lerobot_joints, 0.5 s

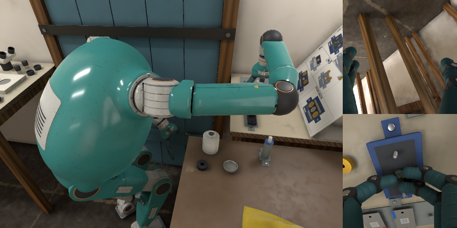R joints 107 67 -58 94 -90 99 104, 573 -217 784, 0 1 -100, -61 79 1, 4, tips 0 -13 130, 12 12 131, -12 5 130. L joints 22 25 -42 114 17 -47 -139, 310 -29 457, 32 -62 -72, 92 2 40, 126, tips 0 75 145, 12 -74 147, -12 -74 147. Torso joints 273. Base. Camera -152 -727 1353, 39 67 -63, 84 -53 -5
{"right_j1.pos": 106.9, "right_j2.pos": 66.8, "right_j3.pos": -57.6, "right_j4.pos": 93.7, "right_j5.pos": -90.1, "right_j6.pos": 98.5, "right_j7.pos": 103.5, "right_grip.pos": 3, "right_thumb_x.pos": 0.0, "right_thumb_y.pos": -12.8, "right_thumb_z.pos": 130.5, "right_index_x.pos": 11.5, "right_index_y.pos": 11.7, "right_index_z.pos": 131.4, "right_middle_x.pos": -11.5, "right_middle_y.pos": 4.7, "right_middle_z.pos": 129.5, "left_j1.pos": 22.5, "left_j2.pos": 24.6, "left_j3.pos": -41.8, "left_j4.pos": 114.5, "left_j5.pos": 16.7, "left_j6.pos": -47.2, "left_j7.pos": -138.5, "left_grip.pos": 100, "left_thumb_x.pos": 0.0, "left_thumb_y.pos": 75.1, "left_thumb_z.pos": 145.5, "left_index_x.pos": 11.5, "left_index_y.pos": -74.0, "left_index_z.pos": 146.6, "left_middle_x.pos": -11.5, "left_middle_y.pos": -74.0, "left_middle_z.pos": 146.6, "t1.pos": 272.7, "forward.pos": 0.0, "left.pos": 0.0, "turn_left.pos": 0.0}

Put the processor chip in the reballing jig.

{"right_j1.pos": 106.5, "right_j2.pos": 66.8, "right_j3.pos": -57.6, "right_j4.pos": 94.1, "right_j5.pos": -90.3, "right_j6.pos": 98.2, "right_j7.pos": 103.3, "right_grip.pos": 0, "right_thumb_x.pos": 0.0, "right_thumb_y.pos": -9.2, "right_thumb_z.pos": 128.6, "right_index_x.pos": 11.5, "right_index_y.pos": 6.0, "right_index_z.pos": 128.5, "right_middle_x.pos": -11.5, "right_middle_y.pos": 5.4, "right_middle_z.pos": 129.6, "left_j1.pos": 22.5, "left_j2.pos": 24.6, "left_j3.pos": -41.8, "left_j4.pos": 114.5, "left_j5.pos": 16.8, "left_j6.pos": -47.1, "left_j7.pos": -138.6, "left_grip.pos": 100, "left_thumb_x.pos": 0.0, "left_thumb_y.pos": 75.2, "left_thumb_z.pos": 145.4, "left_index_x.pos": 11.5, "left_index_y.pos": -74.1, "left_index_z.pos": 146.5, "left_middle_x.pos": -11.5, "left_middle_y.pos": -74.1, "left_middle_z.pos": 146.5, "t1.pos": 272.7, "forward.pos": 0.0, "left.pos": 0.0, "turn_left.pos": 0.0}
